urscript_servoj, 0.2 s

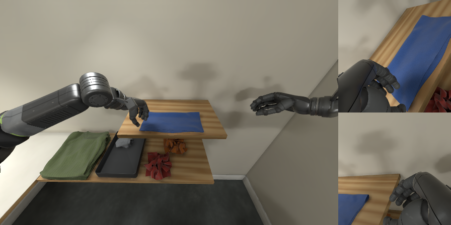R joints 28 86 -13 100 126 -48 21, 457 -355 455, 13 80 -59, 99 -7 13, 28, tips 15 25 125, 21 68 125, 4 69 126, -13 69 122, -27 71 110. L joints 90 49 -70 117 73 -75 39, 455 120 396, 7 -4 -100, -86 50 -8, 28, tips 15 -25 125, 21 -68 126, 4 -69 126, -13 -69 122, -28 -71 109. Torso joints 399. Base. Head 0 35. Camera 79 -2 707, 81 0 -58, 0 -100 0
servoj([0.4888, 1.5018, -0.2254, 1.7492, 2.1993, -0.8397, 0.3720]) # right
rq_move(179) # right
set_thumb([0.015, 0.025, 0.125]) # right
set_index([0.021, 0.068, 0.125]) # right
set_middle([0.004, 0.069, 0.126]) # right
set_ring([-0.013, 0.069, 0.122]) # right
set_little([-0.027, 0.071, 0.110]) # right
servoj([1.5677, 0.8511, -1.2183, 2.0425, 1.2791, -1.3064, 0.6798]) # left
rq_move(180) # left
set_thumb([0.015, -0.025, 0.125]) # left
set_index([0.021, -0.068, 0.126]) # left
set_middle([0.004, -0.069, 0.126]) # left
set_ring([-0.013, -0.069, 0.122]) # left
set_little([-0.028, -0.071, 0.109]) # left
set_torso([0.399])
set_base([0.000, 0.000, 0.0000])
set_head([0.0011, 0.6180])

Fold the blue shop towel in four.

servoj([0.7007, 1.3685, -0.4297, 1.6459, 2.1912, -0.9219, 0.1783]) # right
rq_move(180) # right
set_thumb([0.015, 0.024, 0.124]) # right
set_middle([0.004, 0.068, 0.125]) # right
set_ring([-0.013, 0.068, 0.122]) # right
set_little([-0.028, 0.071, 0.110]) # right
servoj([1.5687, 0.8519, -1.2175, 2.0418, 1.2812, -1.3072, 0.6783]) # left
